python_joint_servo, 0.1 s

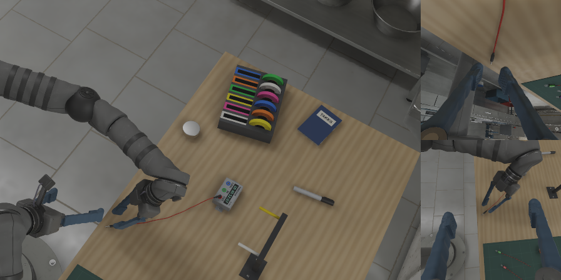R joints 67 54 -25 143 -125 111 -21, 403 -145 1199, 50 52 -69, 84 -48 25, 124. L joints 76 -4 -77 45 -134 139 6, 503 -55 915, -56 -7 -83, 13 -99 0, 28. Camera 540 -785 2615, 12 50 -86, 99 -3 12
right.servo_j([1.177, 0.944, -0.439, 2.488, -2.184, 1.933, -0.370])
right.gripper.move(0.124)
left.servo_j([1.327, -0.062, -1.351, 0.792, -2.333, 2.428, 0.111])
left.gripper.move(0.028)

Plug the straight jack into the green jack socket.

left.servo_j([1.305, -0.067, -1.350, 0.780, -2.338, 2.405, 0.114])
left.gripper.move(0.016)
